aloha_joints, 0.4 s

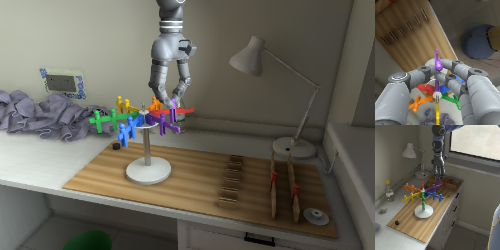R joints 117 59 -125 121 -74 8 3, 618 -387 317, -5 2 -100, -82 56 5, 0, tips 0 -12 176, 15 16 178, -15 5 175. Torso joints 849. Base. Camera -56 -615 558, 88 24 -41, 25 -97 -1
[2.038, 1.029, -2.183, 2.104, -1.288, 0.143, 0.045, 0.00, 0.000, -0.012, 0.176, 0.015, 0.016, 0.178, -0.015, 0.005, 0.175, 0.849, 0.000, 0.000, 0.000]

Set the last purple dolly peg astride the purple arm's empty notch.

[2.022, 1.044, -2.184, 2.102, -1.266, 0.130, 0.023, 0.00, 0.000, -0.008, 0.174, 0.015, 0.007, 0.175, -0.015, 0.007, 0.176, 0.849, 0.000, 0.000, 0.000]
